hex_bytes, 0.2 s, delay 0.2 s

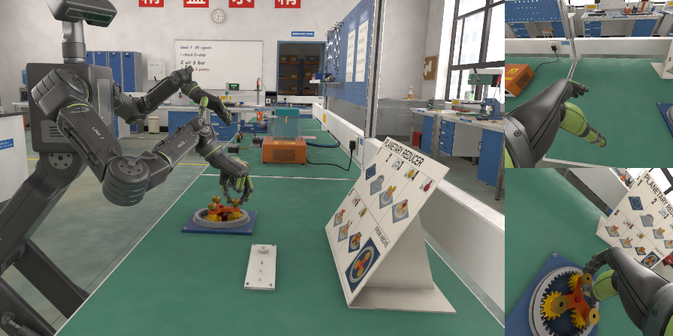R -42 326 1160, 2 100 0, 99 -2 -14, 21, tips 13 29 124, 24 64 126, 6 66 125, -10 43 56, -22 42 51. L -140 145 1599, 18 84 -52, -95 1 -32, 96, tips 15 12 123, 21 -106 124, 4 -106 125, -13 -107 122, -28 -104 102. Base. Camera 399, 0 20 98, 100 -2 0

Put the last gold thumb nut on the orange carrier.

800800800800800800B1780080080080080F8008008008008017F880E800800800800800800800800800000800800800800800800800800800800800800800800800800800800
